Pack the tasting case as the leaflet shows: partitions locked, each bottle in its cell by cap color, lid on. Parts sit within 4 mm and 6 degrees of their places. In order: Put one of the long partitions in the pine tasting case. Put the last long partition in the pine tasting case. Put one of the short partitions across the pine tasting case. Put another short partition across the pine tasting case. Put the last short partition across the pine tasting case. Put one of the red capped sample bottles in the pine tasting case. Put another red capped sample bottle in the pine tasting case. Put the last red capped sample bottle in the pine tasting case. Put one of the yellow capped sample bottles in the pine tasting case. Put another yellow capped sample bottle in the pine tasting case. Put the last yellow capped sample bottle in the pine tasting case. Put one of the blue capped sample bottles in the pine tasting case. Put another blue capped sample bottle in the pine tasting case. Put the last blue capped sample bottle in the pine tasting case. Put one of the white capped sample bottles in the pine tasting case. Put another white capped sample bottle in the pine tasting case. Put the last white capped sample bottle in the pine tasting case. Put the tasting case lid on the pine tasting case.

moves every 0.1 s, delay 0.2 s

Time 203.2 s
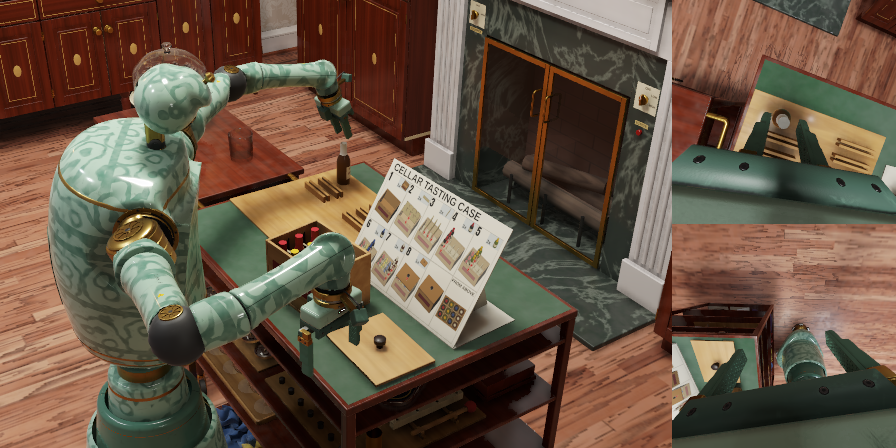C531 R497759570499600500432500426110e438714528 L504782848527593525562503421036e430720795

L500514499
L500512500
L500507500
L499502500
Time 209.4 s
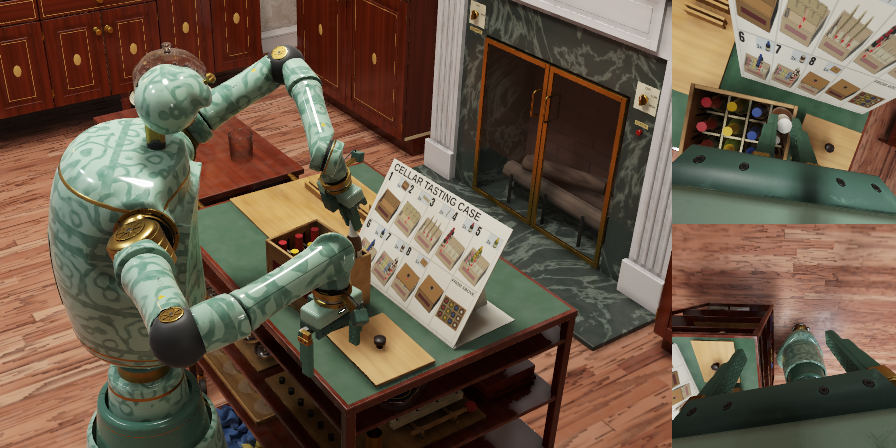C531 R497759570499600500432500426110e438715528 L509769698529593523562500421018e469689748

L499525500
L499530500
L499532500
L499527500
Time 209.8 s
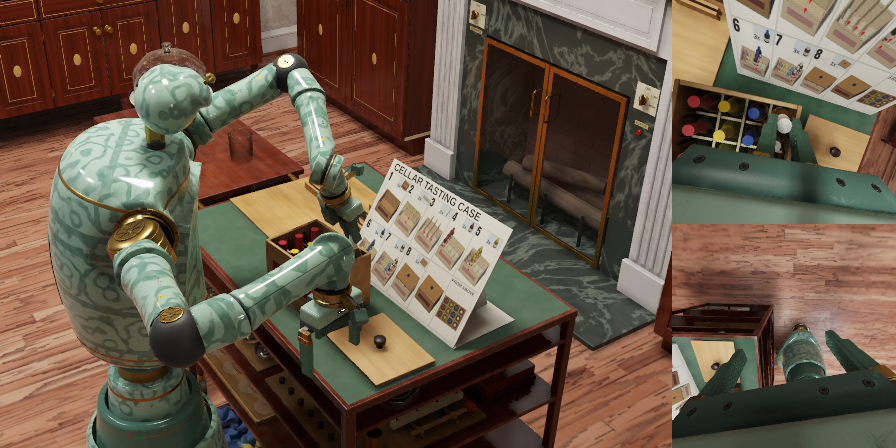C531 R497759570499600500432500426110e438715528 L509779698529593523562500421018e472695747

L499521501
L499514500
L499509500
L499504500
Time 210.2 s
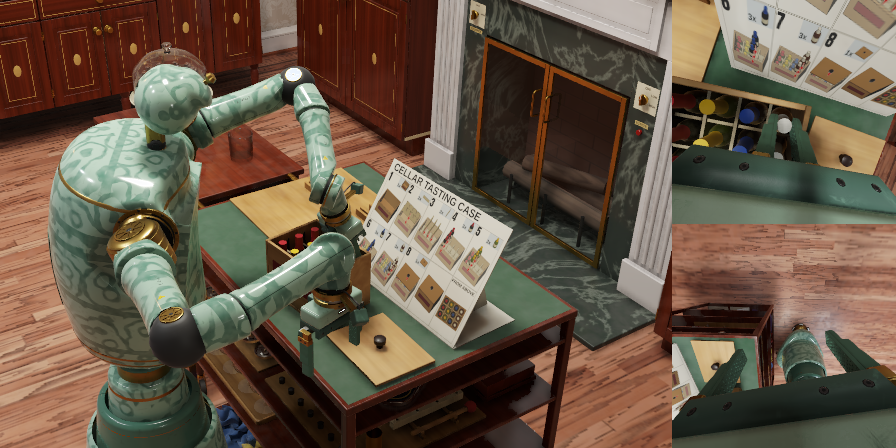C531 R497759570499600500432500426110e438715528 L509789698529593523562500421018e475701745

hold
hold
L500499500500500500500
hold
hold
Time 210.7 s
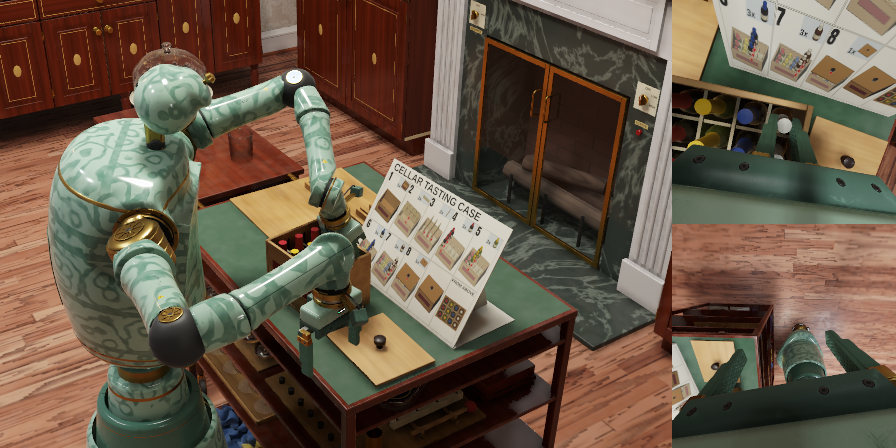C531 R497759570499600500432500426110e438715528 L509790698529593523562500421018e475701745

hold
L500500500500500500510
L500500500500500500503
hold
L500493499
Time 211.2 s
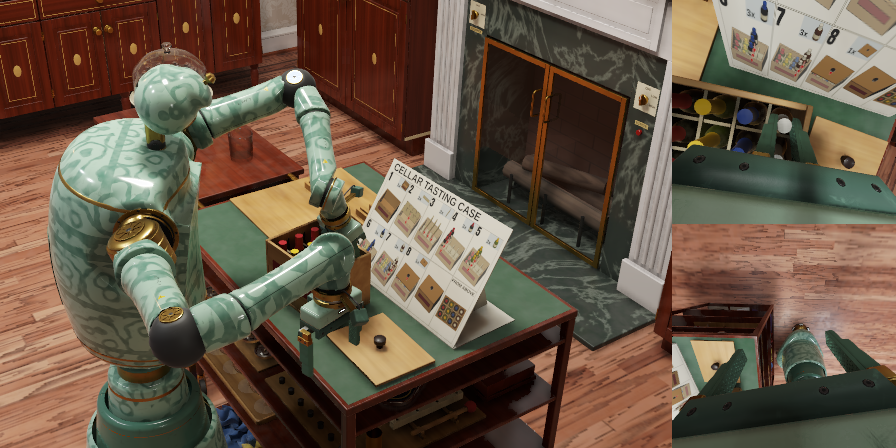C531 R497759570499600500432500426110e438715528 L509790698529593524562501421026e475701745

L499482499499500500500
L498466500
L499454498500500500531
L504460484499501503500
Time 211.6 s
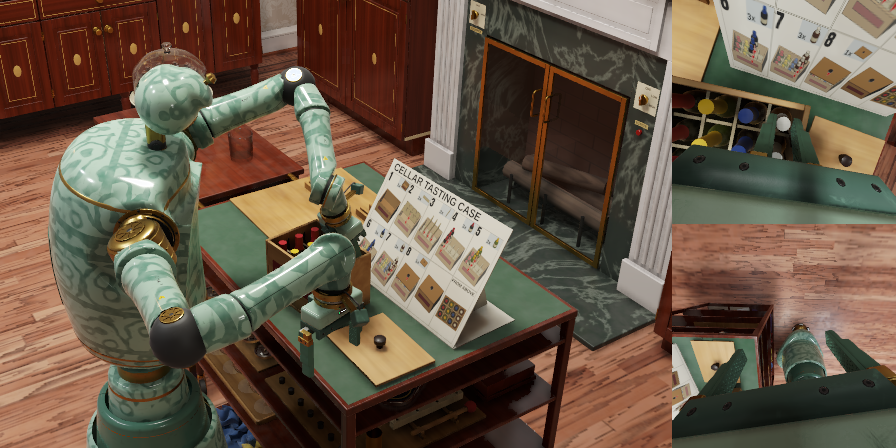C531 R497759570499600500432500426110e438715528 L509785698529593523562500421021e473697746

L510476465497503506500
L514492452494504509500
L515502447493504510500
L515507445492505511500
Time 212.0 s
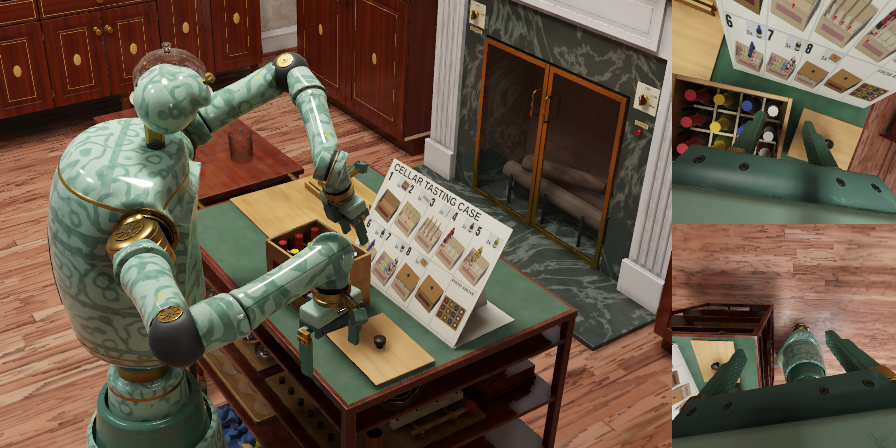C531 R497759570499600500432500426110e438715528 L512771688525595519560501420053e474693739

L515509444491505512500
L514511448491505511500
L513514453492504509500
L510520464495503506500
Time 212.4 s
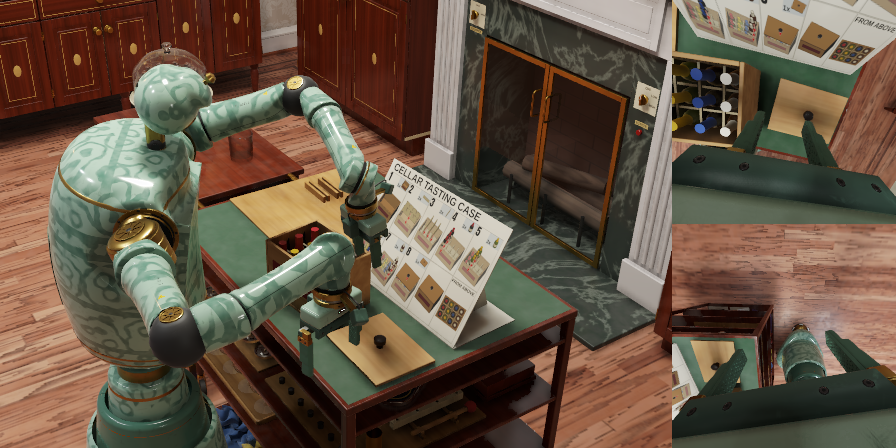C531 R497759570499600500432500426110e438715528 L518774665509599508554502416053e480704721

L507527476
L504531487
L502534495499500499500
L500531499
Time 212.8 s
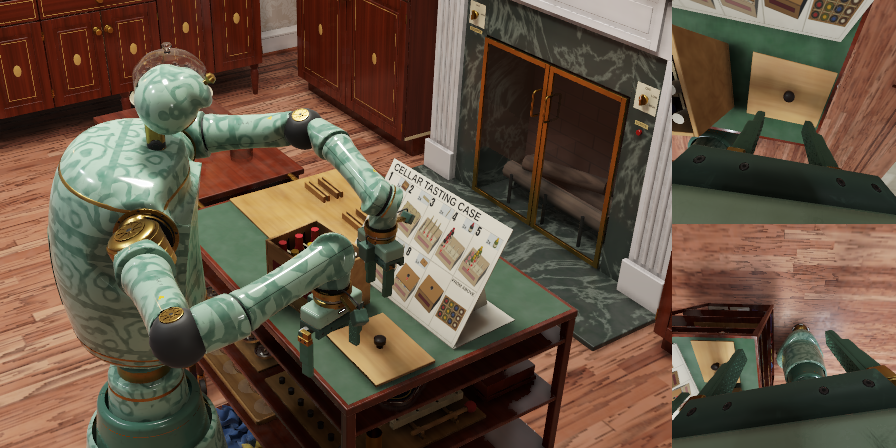C531 R497759570499600500432500426110e438715528 L522784652501600502551502414053e481715708

L500526500
L500517500
L500511500
L499505500
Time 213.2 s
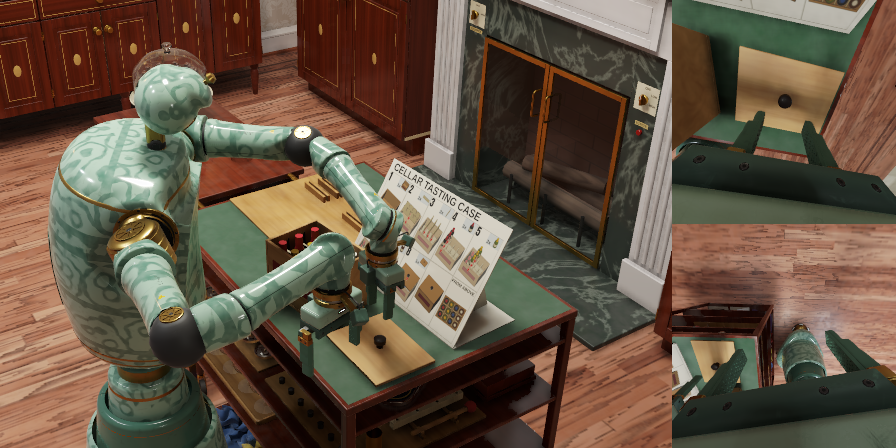C531 R497759570499600500432500426110e438715528 L523796651501600502551501414053e481722707

L499502501
L500500501
hold
hold
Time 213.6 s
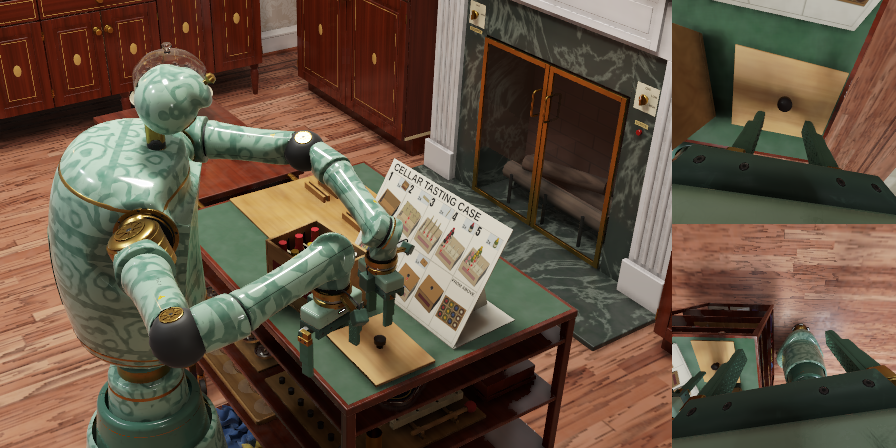C531 R497759570499600500432500426110e438715528 L522798651501600501551500414053e481723707

hold
hold
hold
L499500501
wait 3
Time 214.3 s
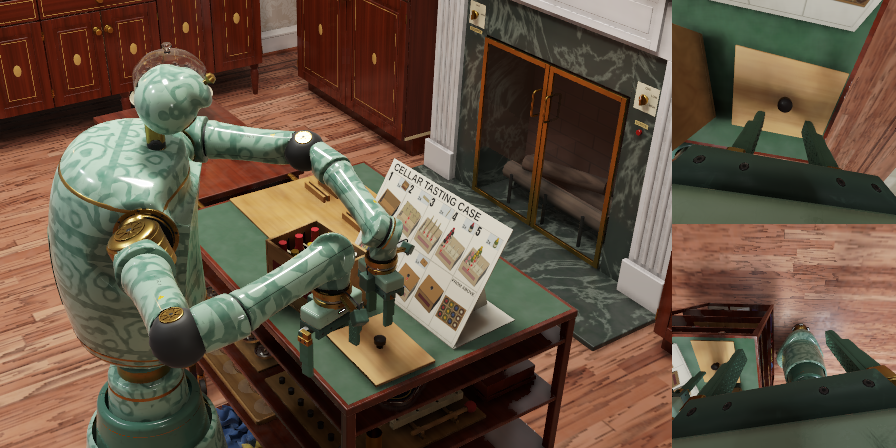C531 R497759570499600500432500426110e438715528 L522798651502600501551500414053e481723708

L500510500
L500522500
L500532500
L501536500
L500533500
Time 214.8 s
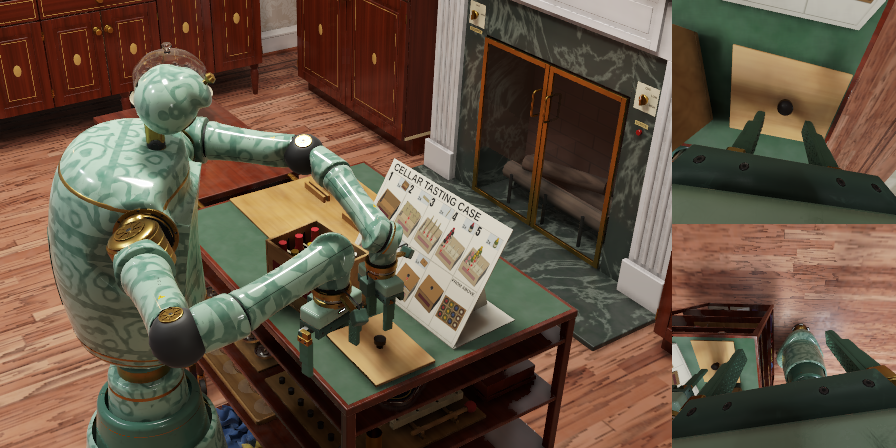C531 R497759570499600500432500426110e438715528 L523804651501600501551501414053e480729706

L500525500
L500513500
hold
hold
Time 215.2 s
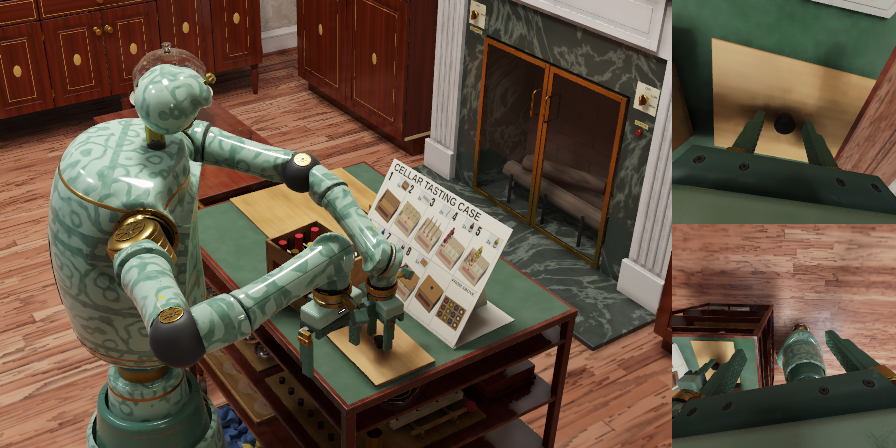C531 R497759570499600500432500426110e438715528 L523817651501600501551501414053e479737703

L499499501500500500460
L500499501500500500460
L500499500500500500465
hold
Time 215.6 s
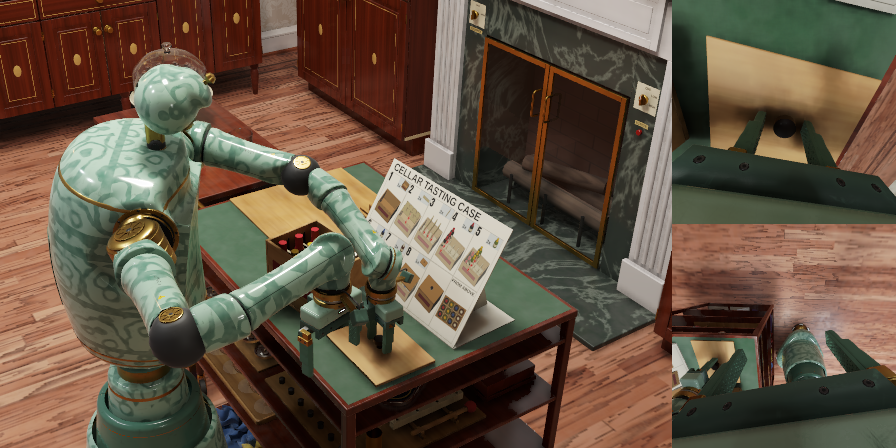C531 R497759570499600500432500426110e438715528 L523817651501600501551501414027e479737703

hold
hold
L499490500
L499478500
L500463500e505473508
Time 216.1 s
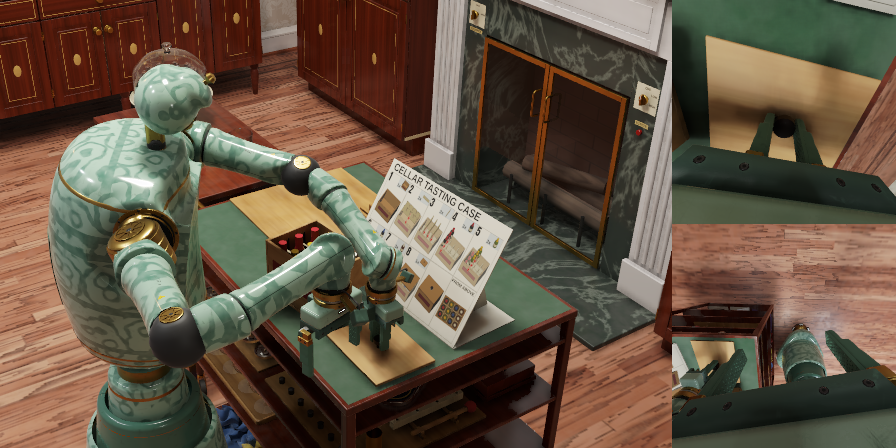C531 R497759570499600500432500426110e438715528 L523817651501600501551501414027e479736704

L499454500e505468508
L500448501e503466508
L499446500
L497446503
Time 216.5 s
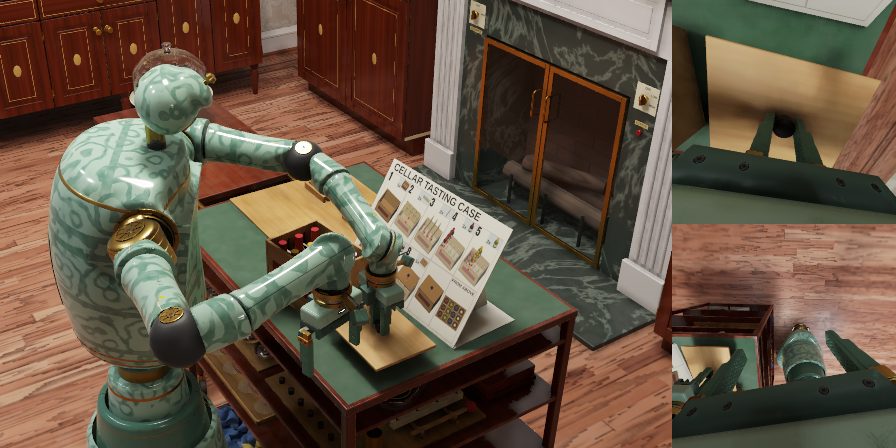C531 R497759570499600500432500426110e438715528 L523801651502600501551500414027e481724707

L494448507
L488457519500499500500
L481468531500498500500
L475480540500496501500
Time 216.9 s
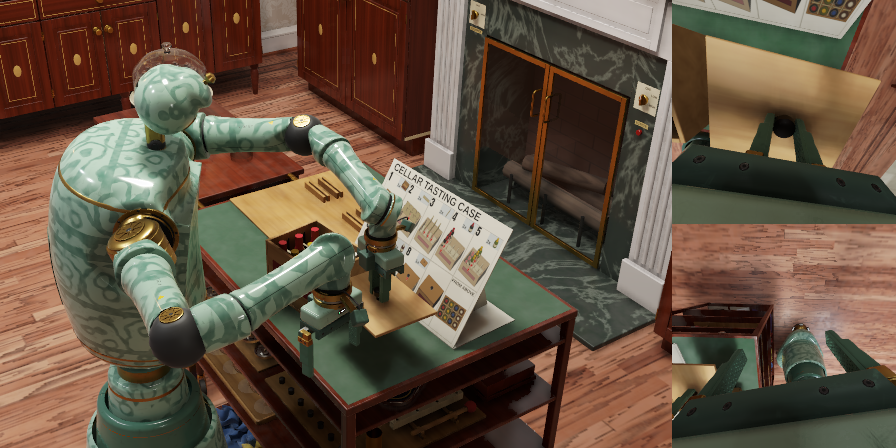C531 R497759570499600501432500426110e438715528 L521780653502600501551500414027e481710715

L472490544500496501500
L470495545500495501500
L470496546500495501500
L471496545501495501500
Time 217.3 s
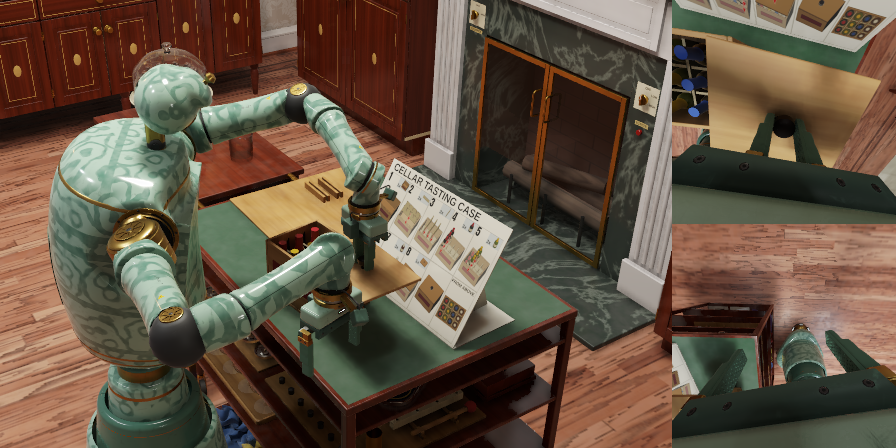C531 R497759570499600501432500426110e438715528 L511773670502600501555499417027e477701736

L473497543501496501500
L476500538500497501500
L480504531500497501500
L487510520
